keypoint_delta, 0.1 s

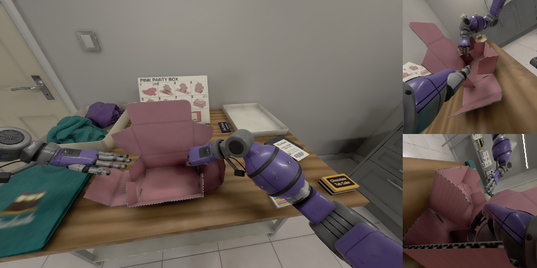R -18 414 368, -15 86 50, -99 -8 -15, 0, tips 16 38 105, 20 52 107, 7 45 63, -10 43 55. L -353 395 289, 13 99 5, -92 13 -37, 27, tips 56 -104 74, 26 -139 102, 4 -153 102, -18 -146 97. Base. Camera 462, 0 59 81, 100 0 0

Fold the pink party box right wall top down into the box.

R499506499501502498501502498t505514493i503486490m500500500r500500501 L494531500497501499505500503t500500500i500495494m500500500r500499499 B500500500
